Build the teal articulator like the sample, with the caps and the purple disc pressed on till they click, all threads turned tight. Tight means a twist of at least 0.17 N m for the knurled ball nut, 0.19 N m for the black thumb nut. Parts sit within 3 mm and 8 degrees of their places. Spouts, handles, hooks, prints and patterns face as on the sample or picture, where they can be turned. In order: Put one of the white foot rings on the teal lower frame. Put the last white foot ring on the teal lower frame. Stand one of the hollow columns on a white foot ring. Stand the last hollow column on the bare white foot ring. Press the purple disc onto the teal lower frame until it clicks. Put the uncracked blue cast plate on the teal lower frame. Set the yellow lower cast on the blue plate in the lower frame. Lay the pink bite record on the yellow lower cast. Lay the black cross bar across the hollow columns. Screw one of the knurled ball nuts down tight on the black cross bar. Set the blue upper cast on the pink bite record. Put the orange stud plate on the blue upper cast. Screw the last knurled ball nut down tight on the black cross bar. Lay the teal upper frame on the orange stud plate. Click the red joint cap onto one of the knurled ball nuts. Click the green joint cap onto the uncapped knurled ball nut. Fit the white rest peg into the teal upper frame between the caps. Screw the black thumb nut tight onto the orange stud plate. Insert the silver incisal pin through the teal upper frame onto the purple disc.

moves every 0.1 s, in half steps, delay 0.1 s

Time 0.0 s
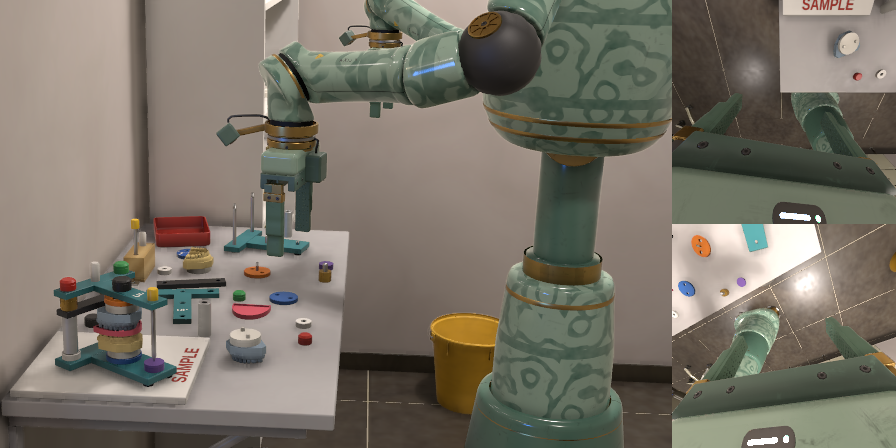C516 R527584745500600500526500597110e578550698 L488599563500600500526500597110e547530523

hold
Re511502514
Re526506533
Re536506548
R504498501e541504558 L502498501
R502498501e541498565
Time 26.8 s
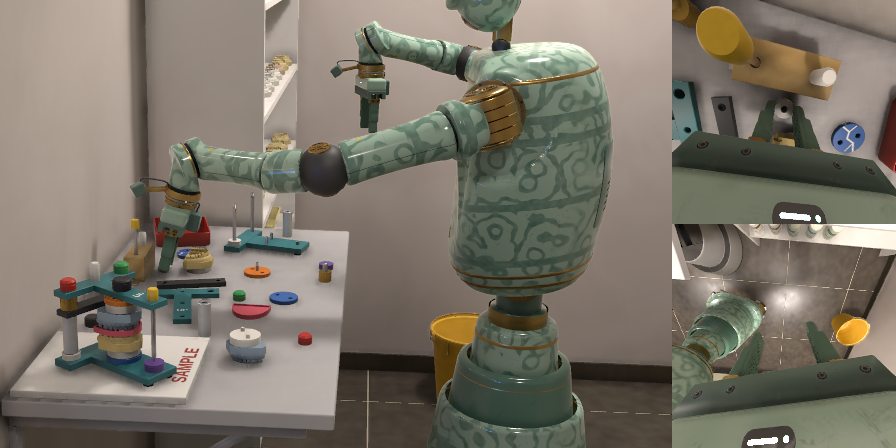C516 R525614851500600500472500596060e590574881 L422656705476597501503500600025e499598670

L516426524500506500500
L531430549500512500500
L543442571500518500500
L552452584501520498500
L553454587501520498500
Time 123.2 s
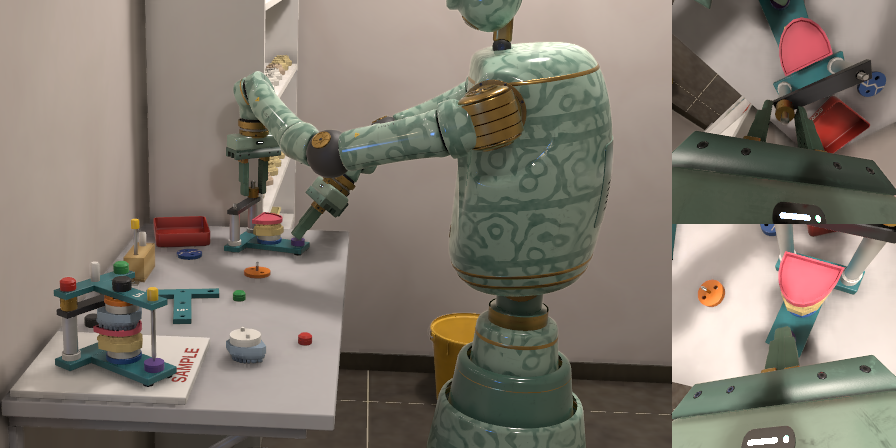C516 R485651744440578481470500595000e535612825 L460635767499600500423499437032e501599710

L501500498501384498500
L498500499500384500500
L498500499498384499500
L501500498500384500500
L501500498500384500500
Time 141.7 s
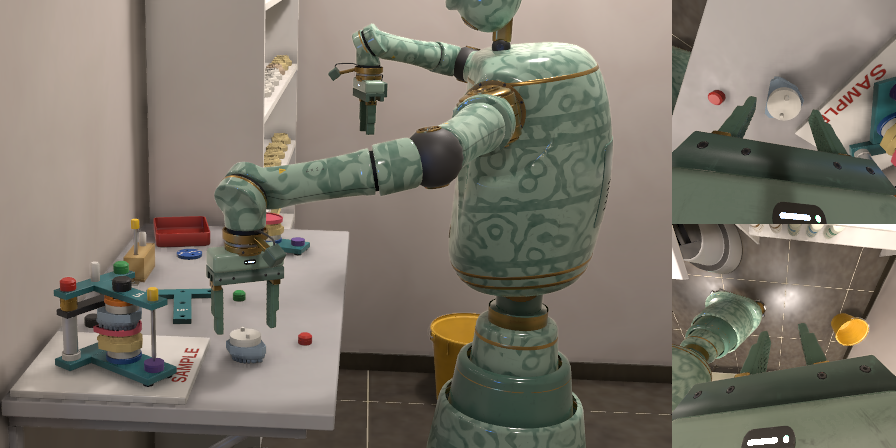C516 R524615851501600500471500596040e589575881 L470648606500600500408500462074e540579615

L500528500
L502520501
L502510501
hold
hold
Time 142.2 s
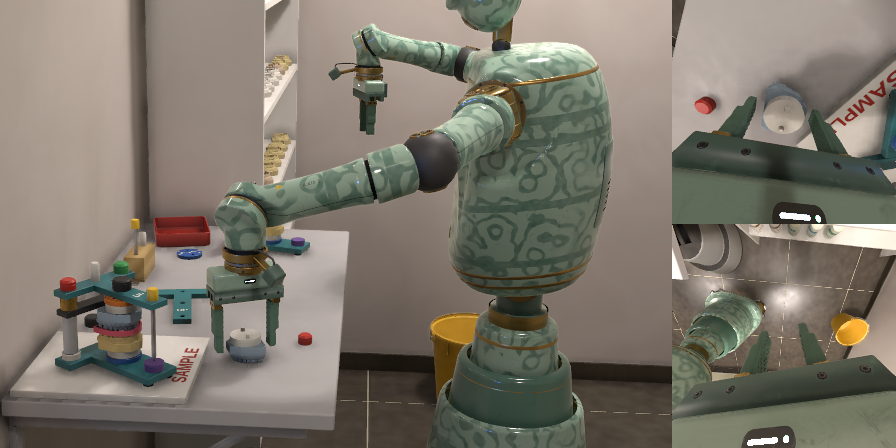C516 R524615851501600500471500596040e589575881 L470655606500600500408500462074e539581616

L500500500500500500460
L500500500500500500460
L500500500500500500460
L502498501500500500490
L502498501500500500490
L501498498500500500490
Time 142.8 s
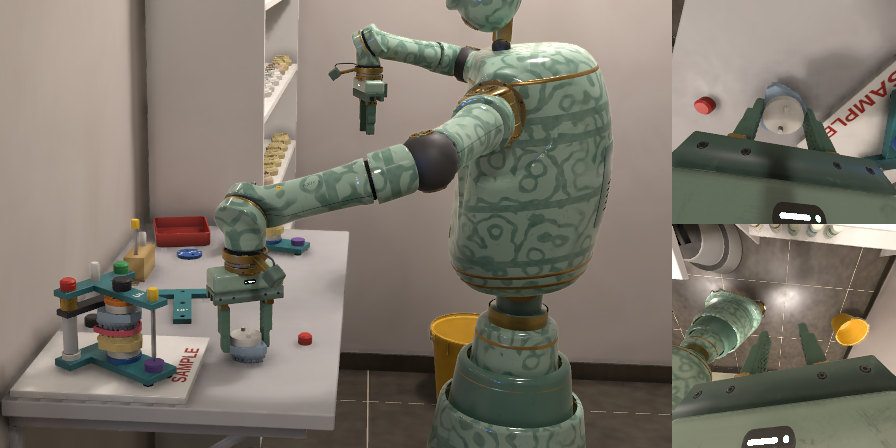C516 R524615851501600500471500596040e589575881 L470655606500600500408500462053e539581616

hold
hold
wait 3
L502488509500506500500
L502478521500516500500
L500478548500536500500
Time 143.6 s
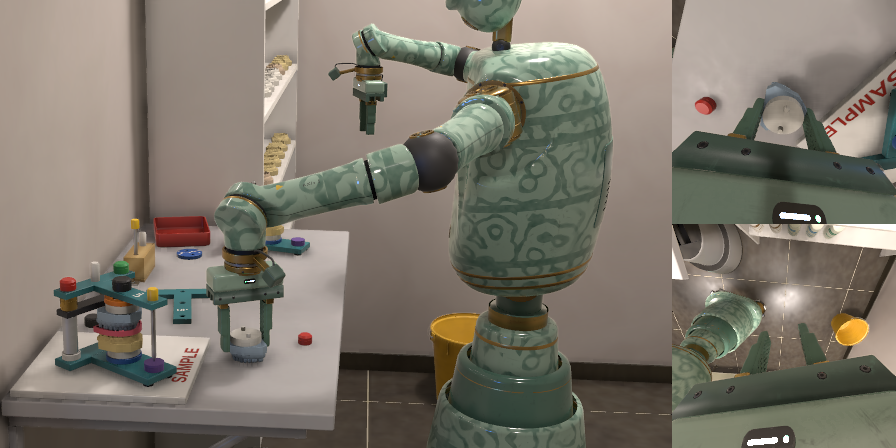C516 R524615851501600500471500596040e589575881 L470655606500600500407500463053e539581616

L501482573500556500500
L502484592500568500500
L502484599502574501500
L501484601502578499500
L501484601501578498500e478496510
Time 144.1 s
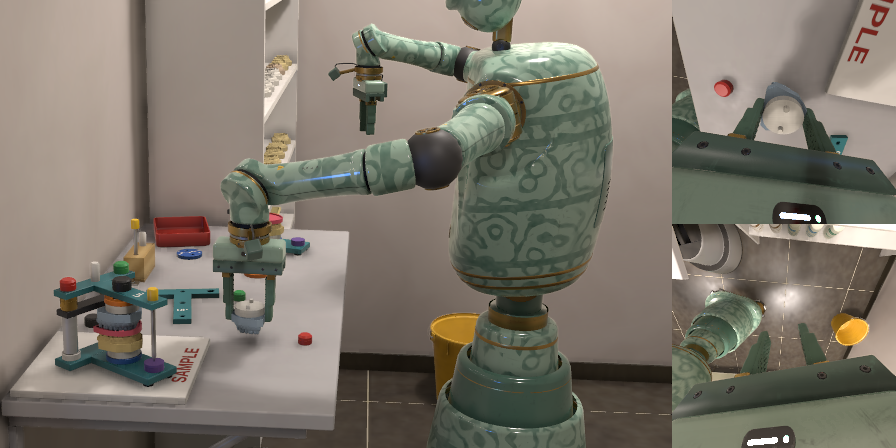C516 R524615851501600500471500596040e588575881 L470650626500600500401500515053e540580615

L501484601500576500500
L501482601502576501500
L503484601502576499500
L501484601501576498500
L501484601500576500500
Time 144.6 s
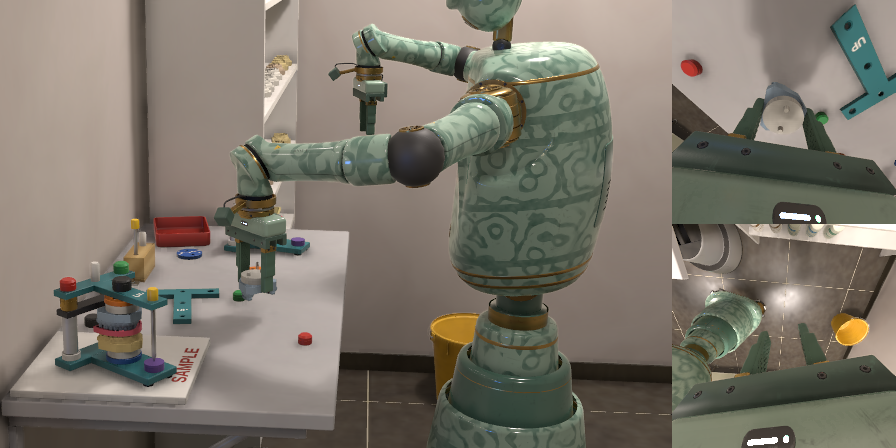C516 R524615851501600500471500596040e589574881 L470646654500600500437500578053e532580619

L501484601500576500500
L502482599502576501500
L501484601502576501500e450498541
L501484601500576500500e448500547
L499482600500576500500
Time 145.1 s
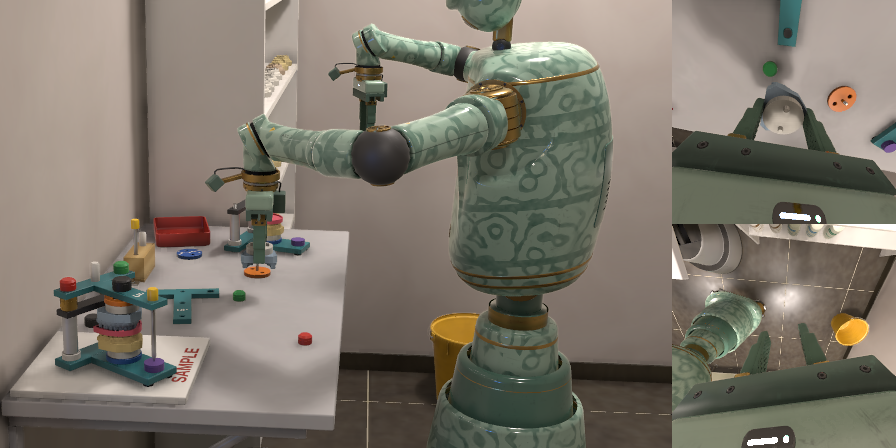C516 R524615851501600500471500596040e588575881 L470642682500600500505500600053e519581629

L502484599501574498500
L502484599502574501500
L501484601502576501500
L501484601500576500500
L501482601500576500500
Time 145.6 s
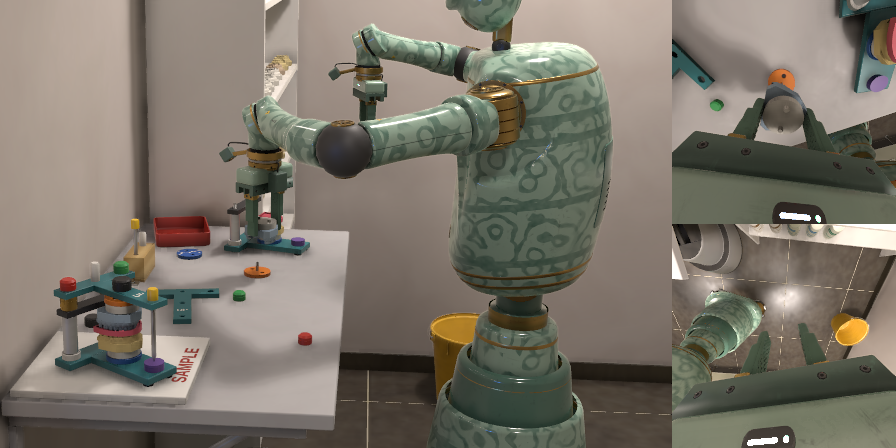C516 R524615851501600500471500596040e588575881 L470638709500600500570500571053e505583646

L502484599502576501500
L502486599502576501500
L502490599502576501500
L500492590501570502500
L500494577501558502500
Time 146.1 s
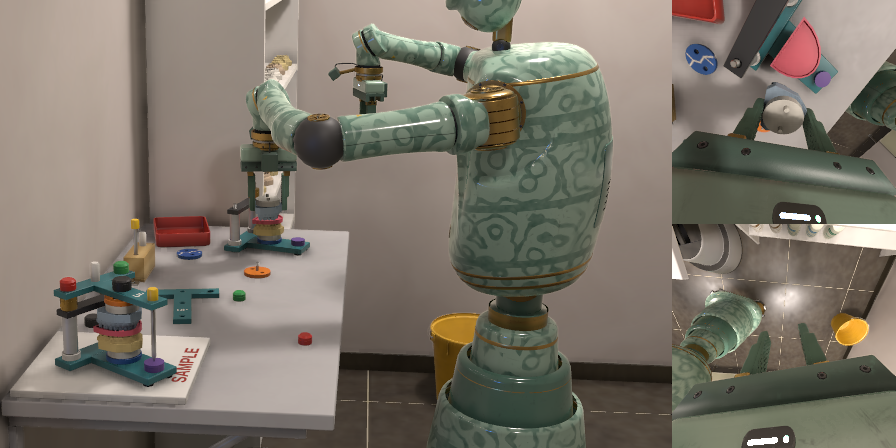C516 R524615851501600500471500596040e588575881 L470634737501600500600499506053e496585670

L500494554502542501500
L503496532500526500500
L502498515500512500500
hold
hold
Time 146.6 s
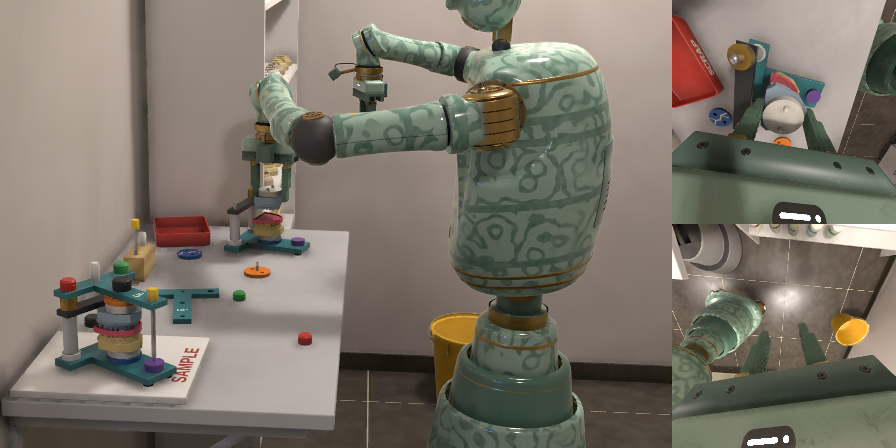C516 R524615851501600500471500596040e588575881 L470633750500600500596500471053e495586683

hold
hold
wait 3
L501510498499504502500
L501522498499506502500
L502524499
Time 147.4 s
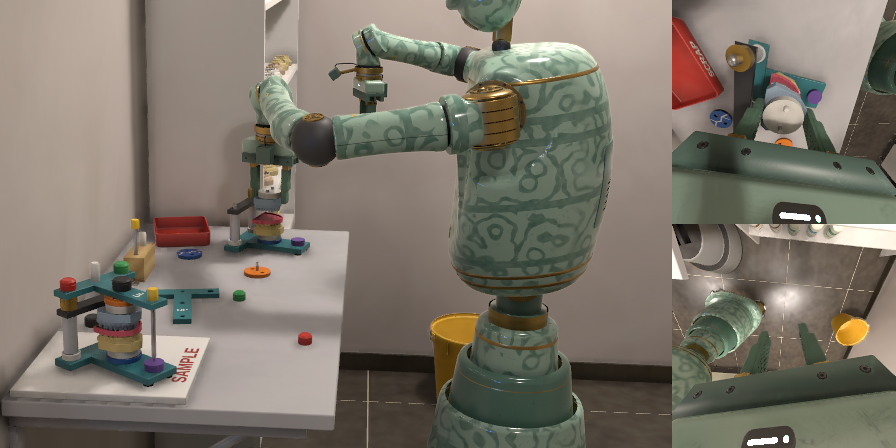C516 R524615851501600500471500596040e589575881 L470635750500600500595500470053e495587683

L502518501502502501500
L500514500
L501510498
hold
hold
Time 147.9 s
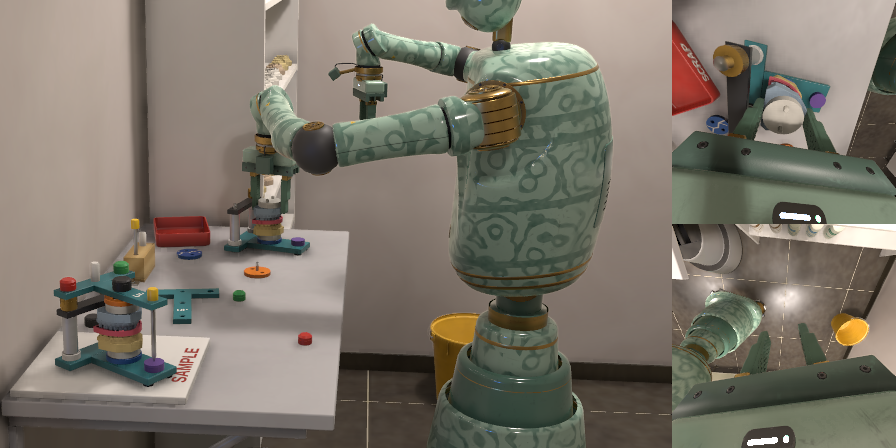C516 R524615851501600500471500596040e589575881 L470639750499600500595501468053e496591682

L502502501499500498510
L502502501499500498507
L500500500500500500500
hold
hold
hold
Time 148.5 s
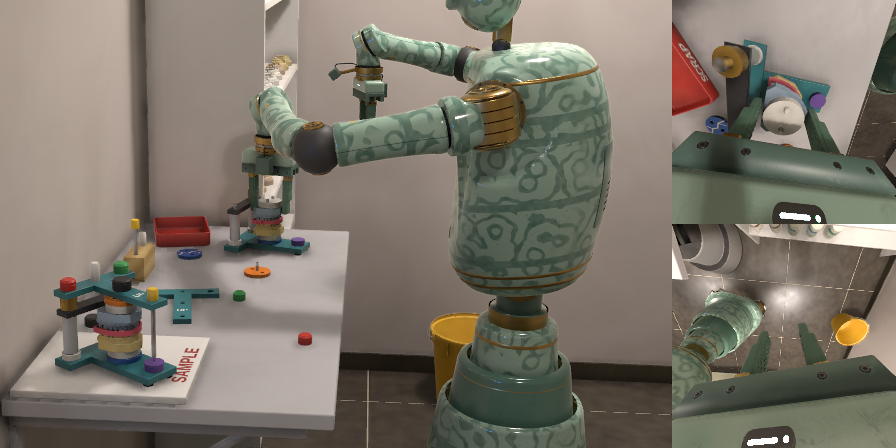C516 R524615851501600500471500596040e589575881 L470639750500600500595500468060e495591683

L501480498
L501462496500498500500
L501450490500492500500
L499450475500482500512
L496474444500462500500
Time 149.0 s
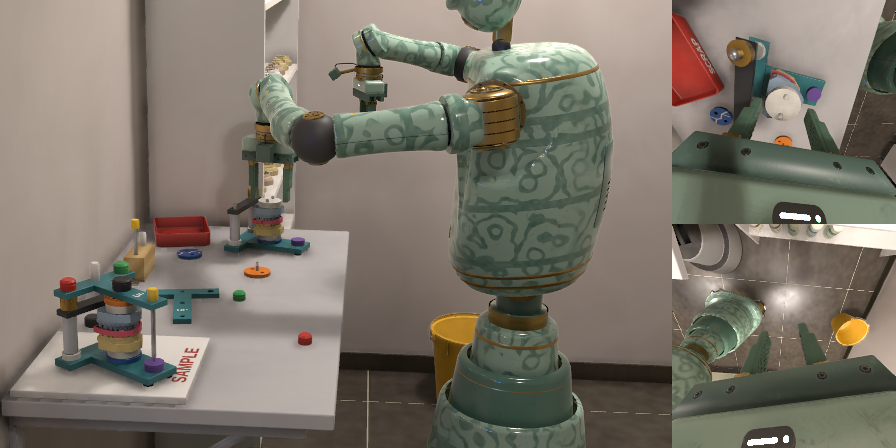C516 R524615851501600500471501596040e589575881 L470631749500600500596500472060e495586681

L494504417500442500500e510496424
R501498498 L493528404500434500500e519512416
L493542404500434500500
L494548408498434499500
L495546411499436498500
